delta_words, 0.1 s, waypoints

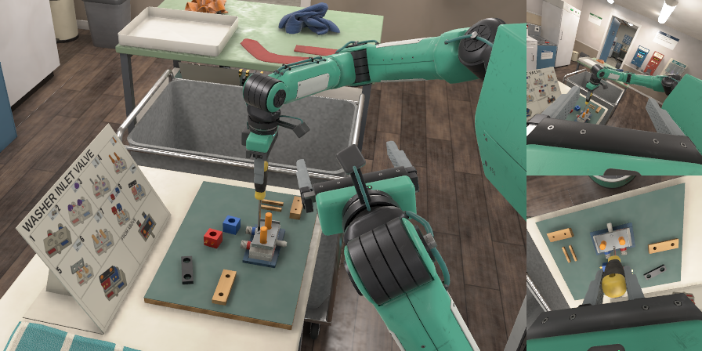R 24 790 1145, 0 100 0, -25 0 -97, 31. L 126 433 663, -8 7 99, 97 -21 9, 110. Base. Camera 1028, 2 57 82, 100 -4 0

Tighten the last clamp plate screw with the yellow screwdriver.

R up 1 ccw 41 close 9 L right 0 tipaway 0 B500501500
